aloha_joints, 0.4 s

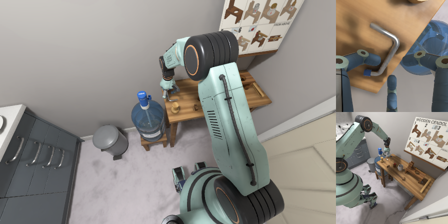R joints -9 43 82 -1 47 -79, 555 91 40, -1 0 -100, 1 100 0, 41, tips 0 -30 133, 24 14 132, -24 14 132. Torso joints 253. Base. Camera 40 196 685, 50 -10 -86, -20 -98 0
[-0.154, 0.744, 1.427, -0.025, 0.822, -1.387, 0.29, 0.000, -0.030, 0.133, 0.024, 0.014, 0.132, -0.024, 0.014, 0.132, 0.253, 0.000, 0.000, 0.000]

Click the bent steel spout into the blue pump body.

[-0.154, 0.748, 1.431, -0.026, 0.813, -1.394, 0.30, 0.000, -0.029, 0.133, 0.025, 0.014, 0.132, -0.025, 0.014, 0.132, 0.253, 0.000, 0.000, 0.000]
